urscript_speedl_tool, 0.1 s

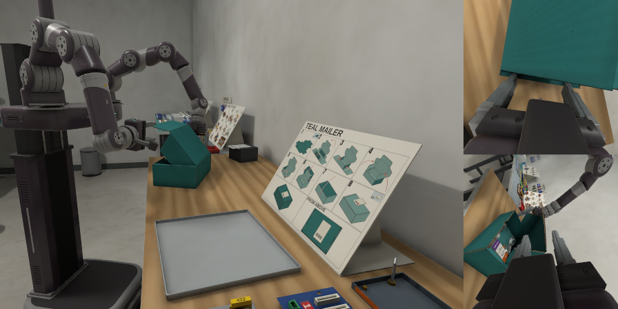R -284 145 964, 25 2 97, 10 -100 -1, 46. L -168 262 1233, -6 89 -45, -99 0 14, 94. Base. Camera 355, 1 22 97, 100 -3 0

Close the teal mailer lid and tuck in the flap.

speedl(in_tool([0.013, -0.046, -0.048, 0.39, -0.29, 0.96]), a=5) # right
rq_move(139) # right
speedl(in_tool([0.000, 0.000, 0.000, 0.00, 0.00, 0.00]), a=5) # left
rq_move(0) # left
set_base([0.000, 0.000, 0.00])
